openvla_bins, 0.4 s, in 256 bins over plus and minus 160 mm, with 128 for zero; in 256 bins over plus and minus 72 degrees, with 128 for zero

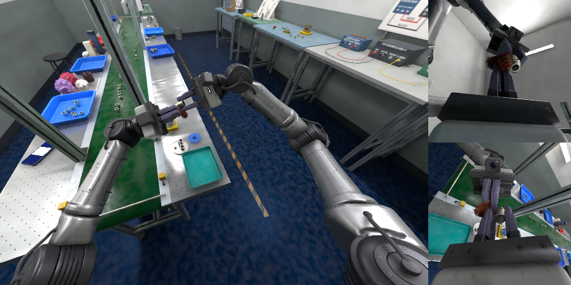R -90 -121 438, -92 37 17, -40 -88 -25, 21. L -114 -92 419, 92 -37 -8, -37 -93 3, 3. Base. Head -38 50. Camera 592, 0 -64 -77

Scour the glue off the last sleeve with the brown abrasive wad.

128 128 128 210 92 112 0 124 119 131 92 145 135 1 128 128 128 128 128
